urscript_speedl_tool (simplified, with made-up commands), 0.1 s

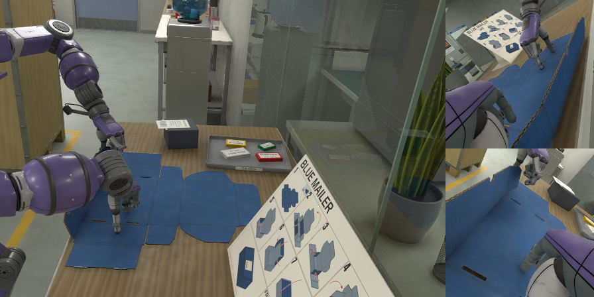R -209 619 865, 1 100 1, 6 -1 100, 50, tips 14 1 124, 14 89 126, 6 44 73, -10 40 65. L -300 591 1135, 16 98 -15, -71 22 67, 30, tips 16 -15 107, 16 -78 108, 6 -44 74, -10 -40 66. Base. Camera 636, 3 42 91, 100 -8 0

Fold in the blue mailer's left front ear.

right: speedl(in_tool([0.000, 0.000, 0.000, 0.00, 0.00, 0.00]), a=5)
right: rq_move(113)
right: set_thumb([0.000, 0.000, 0.000])
right: set_index([0.000, 0.000, 0.000])
right: set_middle([0.000, 0.000, 0.000])
right: set_ring([0.000, 0.000, 0.000])
left: speedl(in_tool([-0.013, -0.145, 0.018, 0.06, 0.17, 0.46]), a=5)
left: rq_move(175)
left: set_thumb([0.000, 0.000, 0.000])
left: set_index([0.000, 0.000, 0.000])
left: set_middle([0.000, 0.000, 0.000])
left: set_ring([0.000, 0.000, 0.000])
set_base([0.000, 0.000, 0.00])
